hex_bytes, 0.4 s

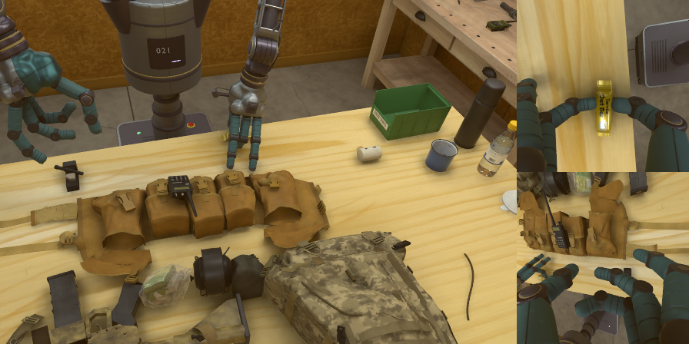R -442 785 880, 39 91 -17, -90 33 -30, 36, tips 0 -70 232, 37 78 235, 0 -6 220, -37 -34 165. L -15 1033 1185, -22 97 -10, -19 6 98, 27, tips 0 31 205, 37 -147 220, 0 -24 210, -37 -156 213. Camera 1036, 5 71 70, 100 -7 0

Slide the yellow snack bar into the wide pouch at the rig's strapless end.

7FF7FF800800800800D2C80080080080080080080080080080080080080E7FC7CC800800800F00800800800800845821800800800800827817
